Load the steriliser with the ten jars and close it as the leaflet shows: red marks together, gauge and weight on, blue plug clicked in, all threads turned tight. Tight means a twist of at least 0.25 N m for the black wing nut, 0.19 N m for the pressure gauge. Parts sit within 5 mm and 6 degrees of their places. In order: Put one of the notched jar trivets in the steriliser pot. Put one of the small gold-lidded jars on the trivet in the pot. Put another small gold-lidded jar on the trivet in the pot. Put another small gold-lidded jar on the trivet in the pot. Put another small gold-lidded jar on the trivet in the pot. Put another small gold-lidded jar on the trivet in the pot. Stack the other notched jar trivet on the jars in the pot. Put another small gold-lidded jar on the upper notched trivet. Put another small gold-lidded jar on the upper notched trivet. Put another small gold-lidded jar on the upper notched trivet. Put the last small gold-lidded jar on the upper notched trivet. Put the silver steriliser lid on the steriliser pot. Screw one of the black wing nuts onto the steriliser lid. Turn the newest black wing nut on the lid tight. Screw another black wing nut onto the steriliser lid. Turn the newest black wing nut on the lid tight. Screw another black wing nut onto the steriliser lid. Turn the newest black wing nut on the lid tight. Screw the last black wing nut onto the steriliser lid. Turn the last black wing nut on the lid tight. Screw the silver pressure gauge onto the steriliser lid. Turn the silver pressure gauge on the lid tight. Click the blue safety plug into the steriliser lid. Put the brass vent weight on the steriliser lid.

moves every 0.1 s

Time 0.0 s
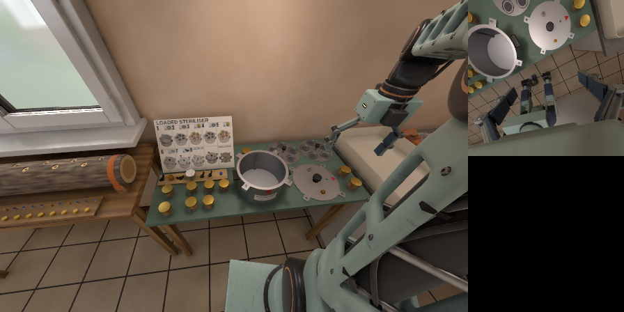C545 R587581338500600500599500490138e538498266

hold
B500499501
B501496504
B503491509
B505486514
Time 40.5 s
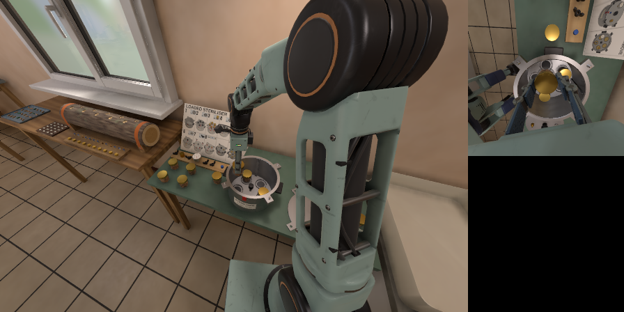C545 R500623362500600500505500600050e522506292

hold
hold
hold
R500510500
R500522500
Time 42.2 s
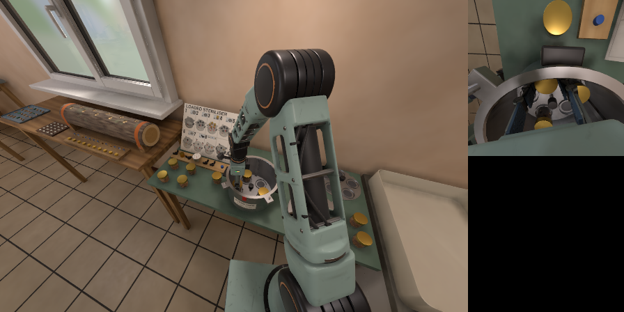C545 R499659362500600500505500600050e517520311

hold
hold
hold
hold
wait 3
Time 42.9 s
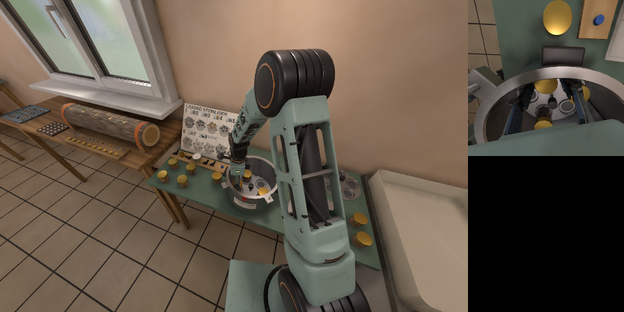C545 R499659362500600500505500600063e516520311

R500489500
R500476500
R502462499500501500500
R507455497500503500500
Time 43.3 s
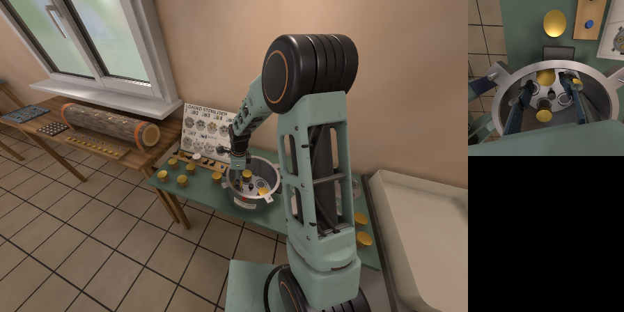C545 R500647362500600500506500600064e518515306

R517453494500507500500e509478468
R527457491499511500500
R536468488499515500500
R545480485499518500500
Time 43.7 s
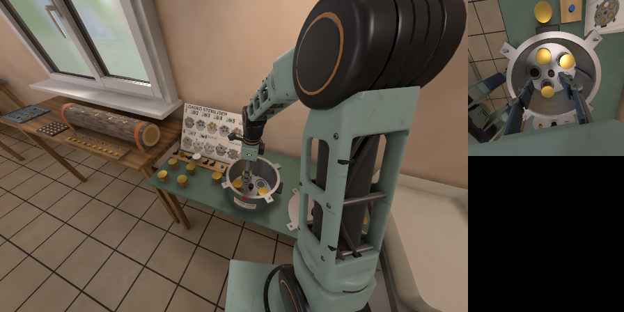C545 R513631358500600501525500597064e524505292

R549491483499520500500
R551497483499520499500
R552501483499520499500
R551502483500521500500
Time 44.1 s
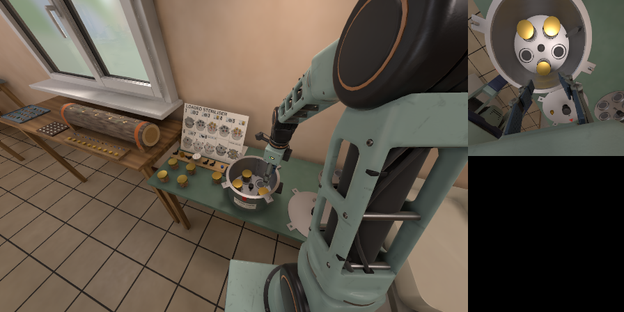C545 R536629350500600500553500585064e530502284

R551502483500521500500
R551501483499520499500
R551502484499520499500
R551502483500521499500
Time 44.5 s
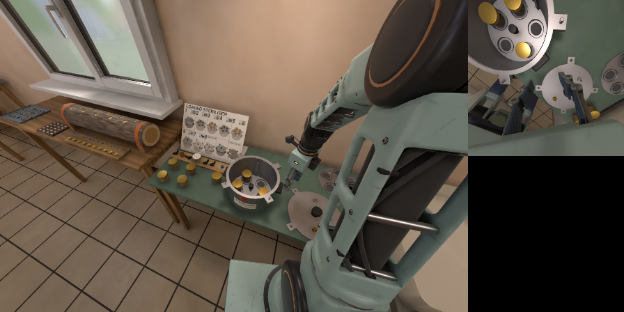C545 R558630343500600500577500564064e535501282

R551502482500521499500
R551502483500520499500
R552502484499520499500
R551502483499520500500
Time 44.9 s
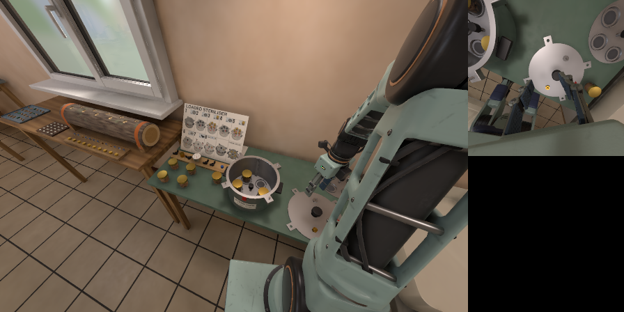C545 R581631335500600500593501537064e541502283

R551501483500520500500
R551501483500520499500
R551501483500521499500
R551502483500521499500e517509514
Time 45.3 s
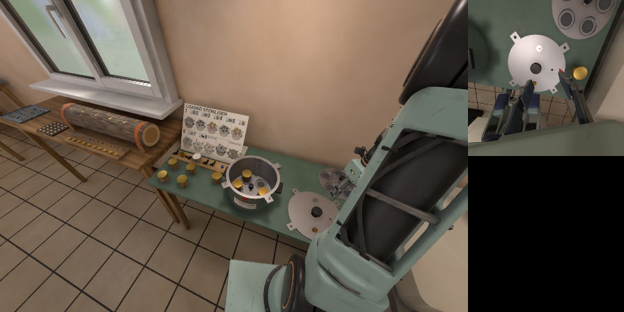C545 R604631328499600500600501505064e549505286

R551504483500520499500
R549507484500520499500
R547516484500519499500
R541526487500516499500
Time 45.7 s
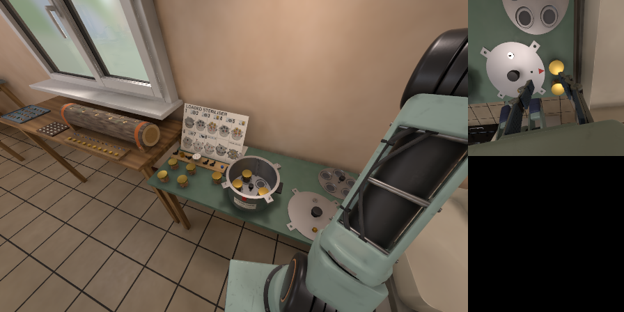C545 R625637321499600500597500476064e559511294

R529537491500511499500
R516541494500507499500
R507533498
R501521500
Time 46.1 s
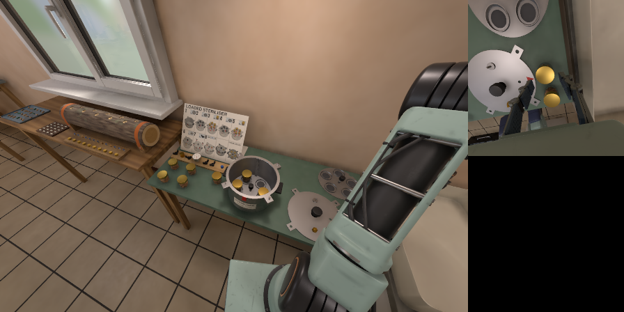C545 R631652319500600500595500467064e570520300

R499510500
hold
hold
hold
hold
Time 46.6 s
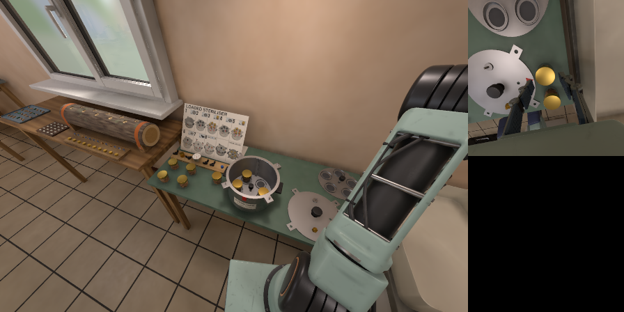C545 R631653319500600500595500468064e571521301

R500506502
R501512503
R501516502
R500516501
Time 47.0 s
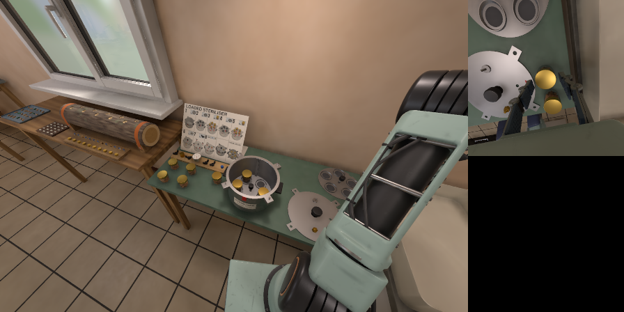C545 R631658319500600500595500468064e573524302

R500513500
R500509500
R500505500
hold
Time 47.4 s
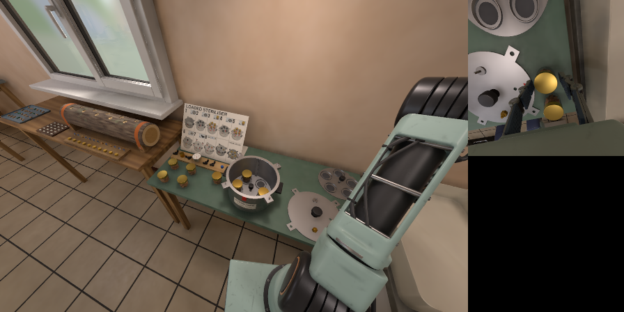C545 R631662319500600500595500468064e575526304

hold
R500500500500500500477
hold
hold
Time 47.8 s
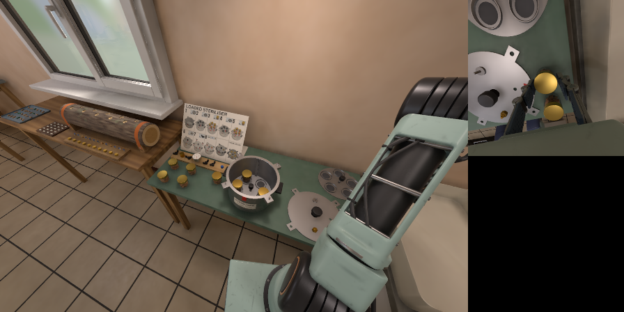C545 R631662320500600500595500468051e575526304

hold
hold
hold
hold
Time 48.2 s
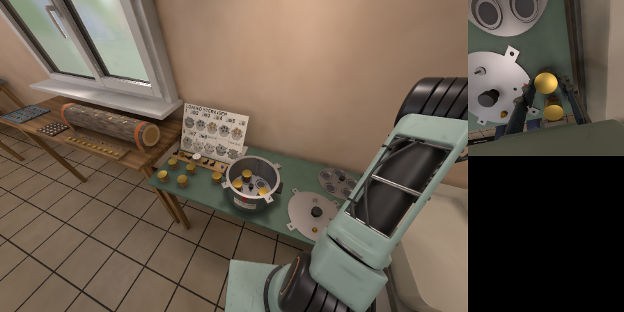C545 R631662320500600500595499468050e575526304

hold
R500489500
R498476500
R493463501
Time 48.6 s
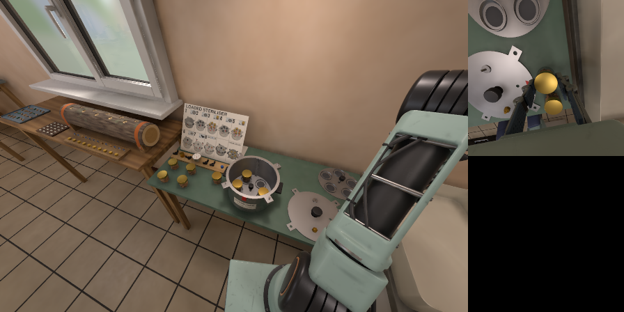C545 R631655319501600500595499468050e573523302

R485456503e471476489
R473458506e465475488
R462465509e463476486
R456475510
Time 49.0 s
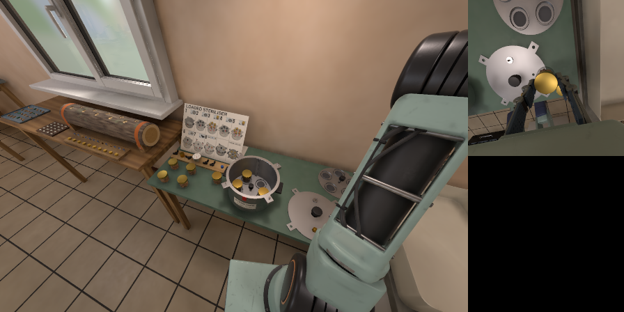C545 R618638323501600500595499468050e558512296

R451483510500501501500
R449487510
R449487511
R449487512499500501500
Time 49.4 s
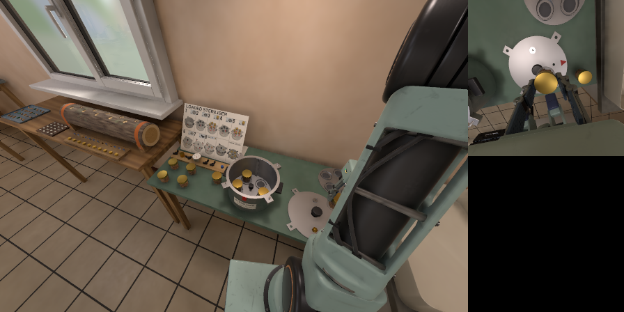C545 R595632327501600500594499467050e545504287

R449487511
R449487511500501501500
R449486511
R449486511
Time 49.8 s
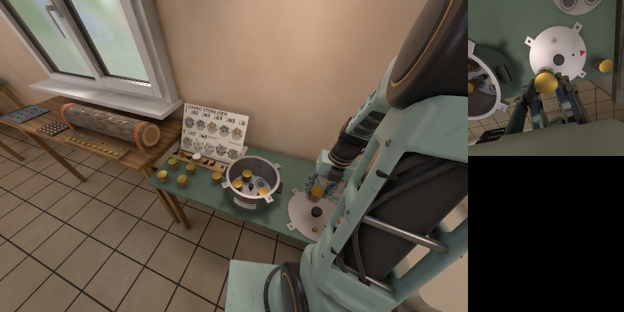C545 R573626332501600500594499466050e536500277

R449487511
R449487511
R449487510
R449487511500501501500
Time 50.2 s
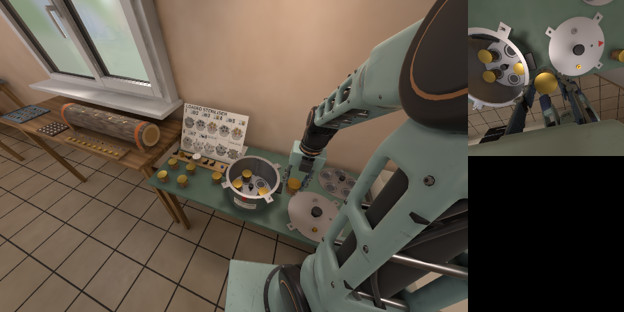C545 R550621336501600500594499466050e532498269

R449487511
R448486511
R449487511
R449488511
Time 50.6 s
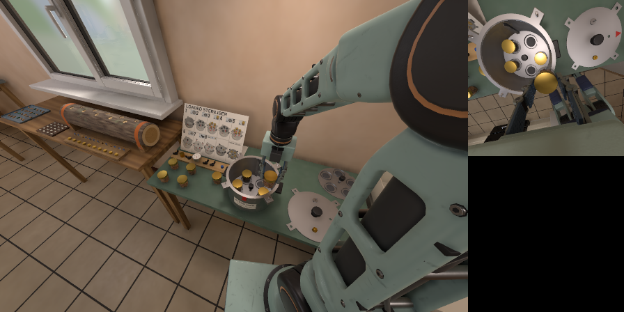C545 R528615341501600500594499465050e530498267

R451492511500501501500
R458507509
R468523507
R483525504
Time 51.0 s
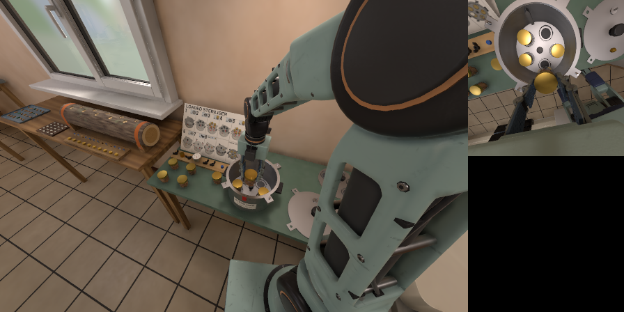C545 R511620345501600499593499464050e524499273

R495518501
R500509500
hold
hold
hold
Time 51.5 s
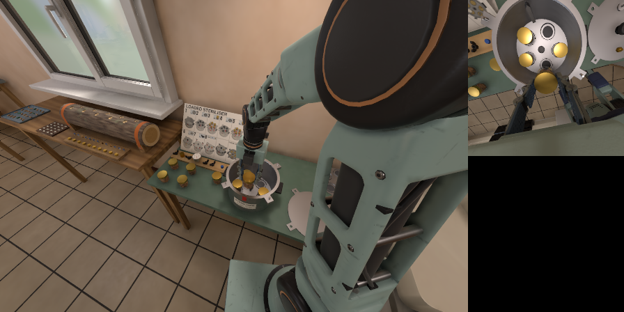C545 R510623345500600500593500464050e523500276

hold
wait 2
R501510499
R501522499
R501535499e488508521
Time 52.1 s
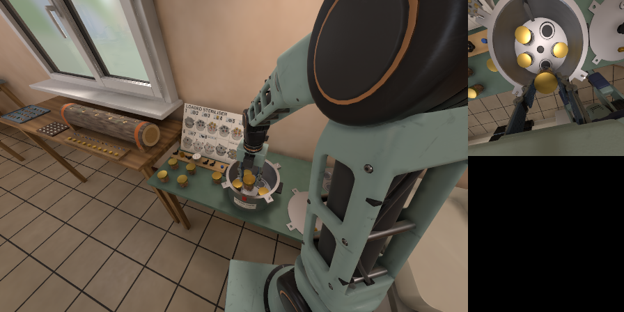C545 R511628345500600500593500464050e522501279

R500544500e485512528
R500549499e486516534
R500549500e488518535
R500541500e491517530
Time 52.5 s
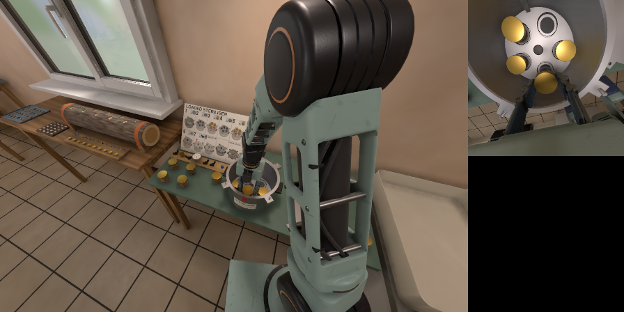C545 R511649344501600499593499464050e515508294

R500530500
R500519500
R500511500
R500504499
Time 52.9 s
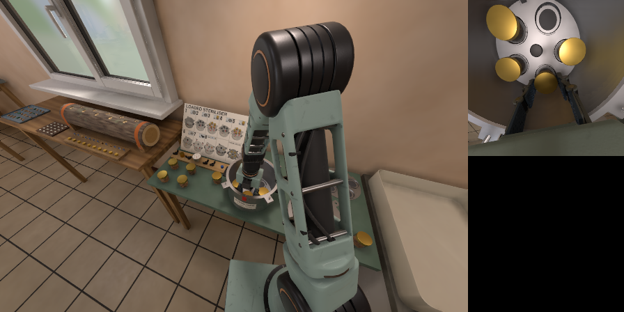C545 R511659344500600500593500464050e513513301

R500501499
hold
hold
R500500500500501500514
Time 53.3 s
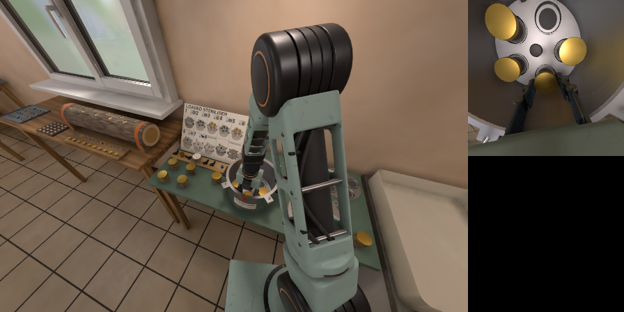C545 R511659344500600500593500464050e513513301

hold
hold
hold
hold
hold
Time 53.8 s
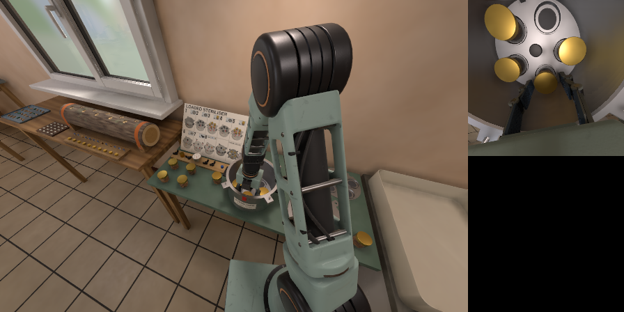C545 R511659344500600500593500463064e513513301

R500489500
R500476500
R500463500
R502454500
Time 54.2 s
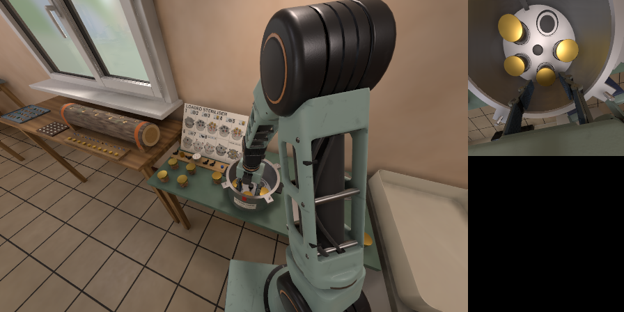C545 R511647344500600500593500463064e515508294

R506449498499501500500
R513450495499502500500
R525458490500504500500
R536468485500507500500
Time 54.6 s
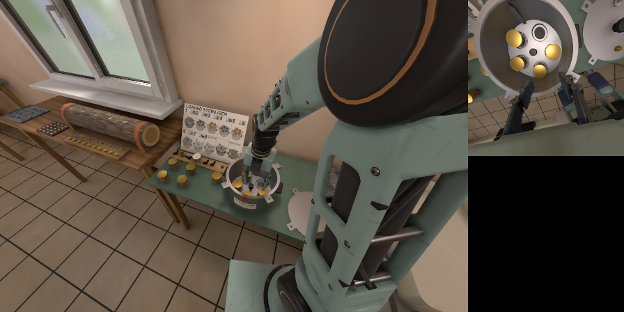C545 R519627341500600501591501459064e523500277

R544483482499508500500
R548496481499509499500
R549504481499509499500
R549507481499509499500
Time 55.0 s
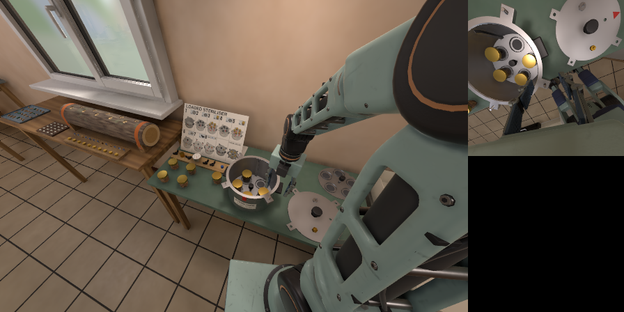C545 R540626333499600500585501447064e530498268

R549509481499509499500
R549509480500509499500
R550509480500509499500
R549508480499509499500
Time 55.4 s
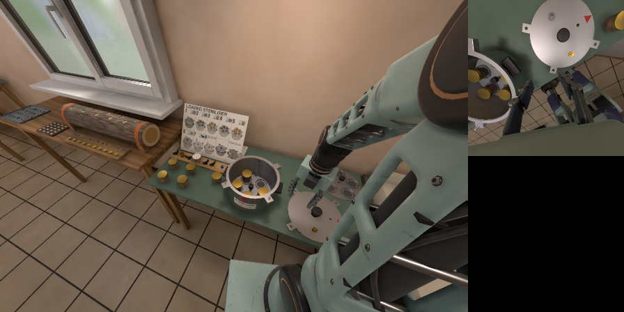C545 R561629324499600500577501436064e534498268

R549509481499509499500
R550509481500510499500
R550509480500510499500
R549508481500509499500
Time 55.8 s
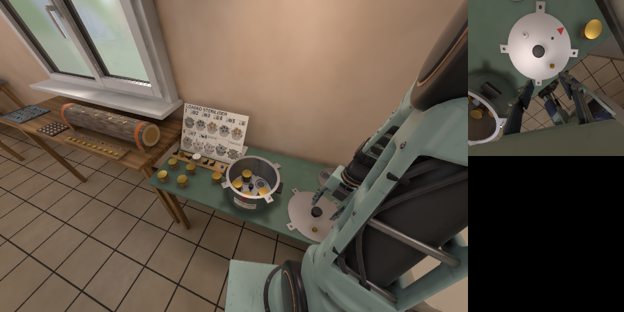C545 R583633316499600500567501426064e538499274

R549509481500509499500
R549509481500509499500
R549508480499509499500
R549509480499509499500e523513523
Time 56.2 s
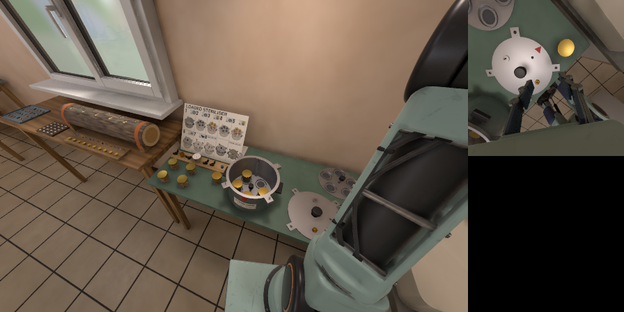C545 R605637307499600500556500417064e547503283

R548512481500509499500
R545516482500508499500
R535526486500506499500
R523534491500504499500
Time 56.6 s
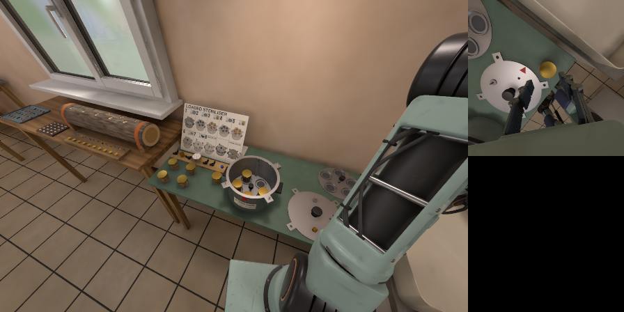C545 R622646300499600500546500411064e561511293

R511529496
R504519499500501499500
R500509500
hold
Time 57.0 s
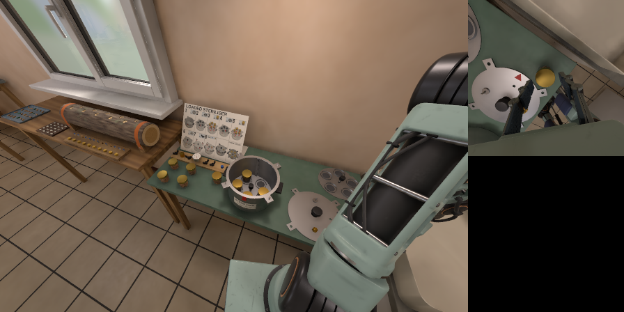C545 R624654299499600500545500411065e568516296

hold
R500500500
hold
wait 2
R500509501
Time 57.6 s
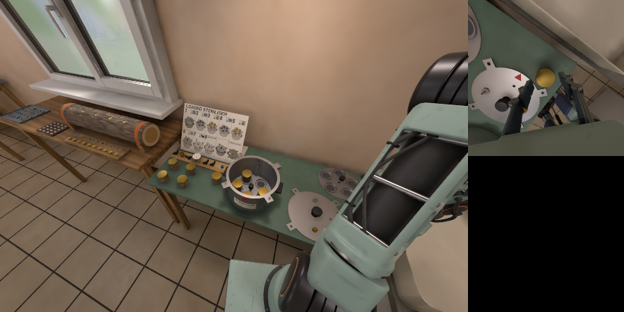C545 R624654299500600500545500411065e568516296

R500519501
R500521501
R500516501
R500509500
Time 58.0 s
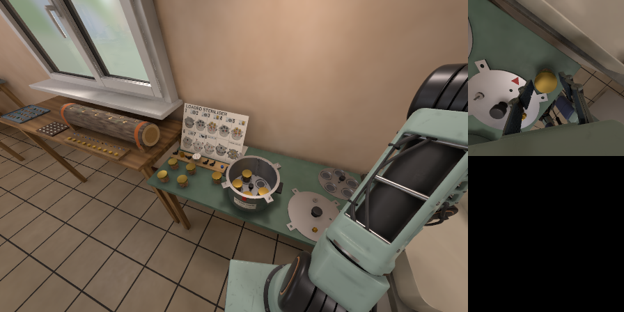C545 R624662300499600499545500411064e573520298

hold
hold
R500500500500500499476
R500500500
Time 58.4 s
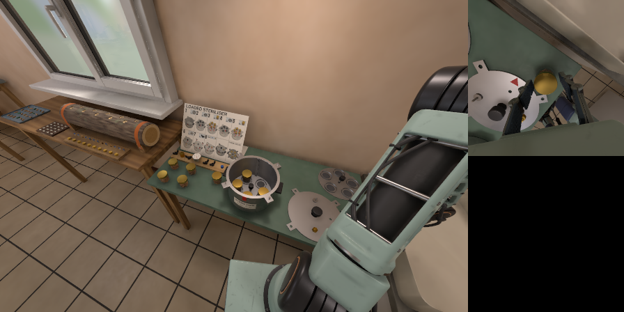C545 R624662300500600500545500411064e573521298

hold
hold
hold
hold
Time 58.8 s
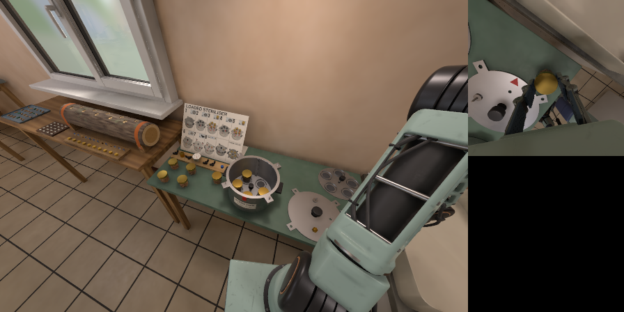C545 R624662300500600500545499411051e573520298

hold
hold
R500488500
R499475501
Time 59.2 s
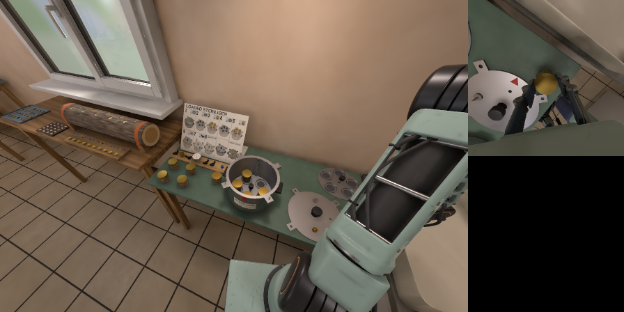C545 R624661300500600500545499411050e572519298

R495462504
R489455508500500501500
R480455515
R471461522
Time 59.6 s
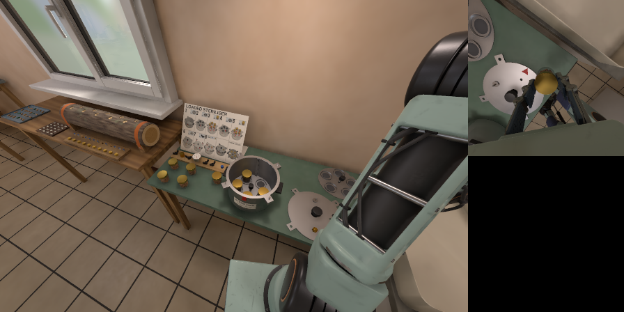C545 R619642304500600500545500411050e558510292

R464472528
R460480531
R458486532
R457488534e474493493
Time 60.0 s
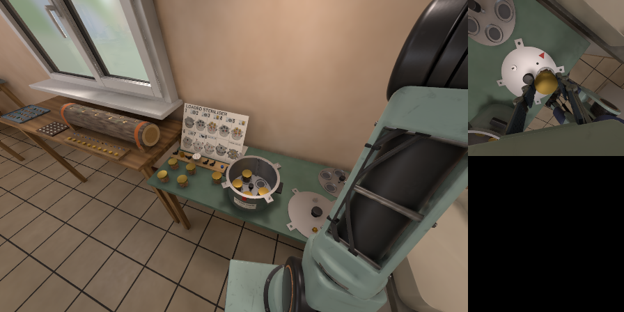C545 R602632316500600500545499411050e544504286

R457489533
R457489533
R458489533
R458489533
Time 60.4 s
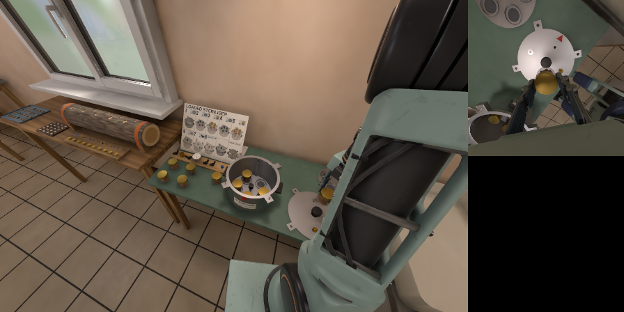C545 R583627331501600500545499411050e535502283

R457489533
R458489533
R457489532
R457488533
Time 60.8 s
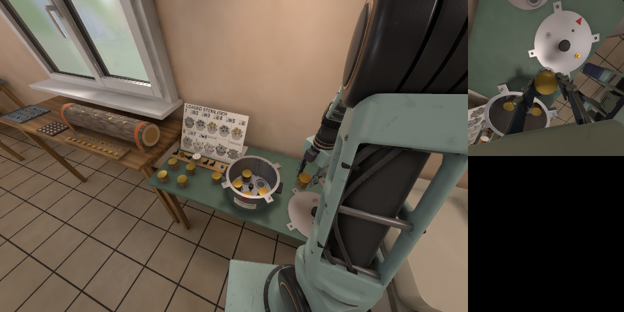C545 R564623345500600499545499411050e529502283

R458488533
R458489533
R457489533
R458491532
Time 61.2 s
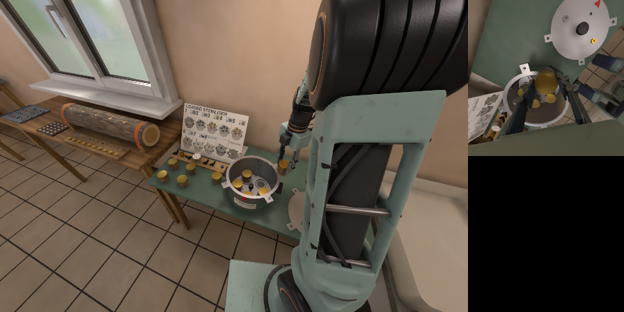C545 R546618360500600499545499411050e523504287

R461500530
R467511525
R481516515e487510516
R494516506
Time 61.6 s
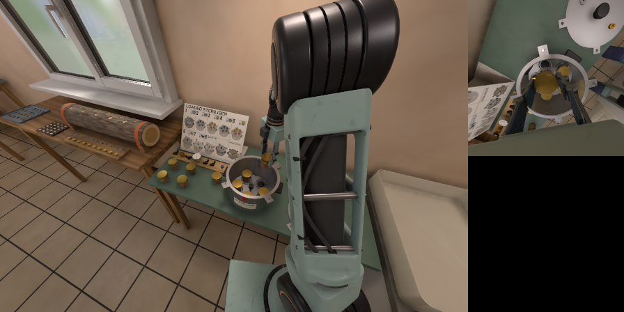C545 R532621370501600499545499411050e516509295

R500509501
R501503499
hold
hold
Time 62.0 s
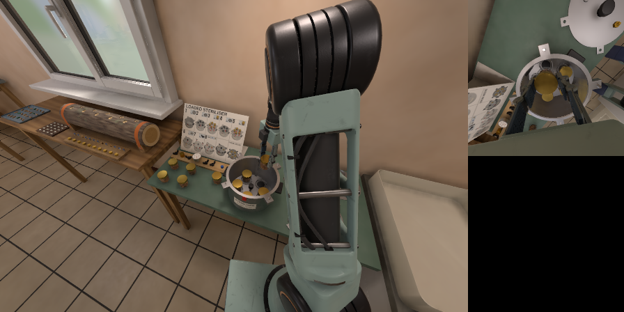C545 R532623371500600500545500411050e516509296

hold
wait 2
R500510500
R500522500
R500536501
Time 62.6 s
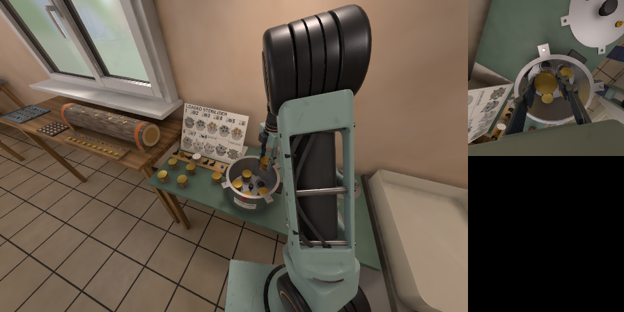C545 R532628371500600500545500411050e515511299

R500545501
R500550500
R500549499
R500541500
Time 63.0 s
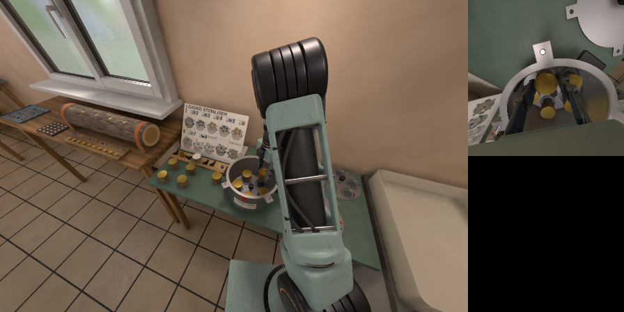C545 R532649371500600499545499411050e514519310

R501531500
R500520500
R500511500
R500504499
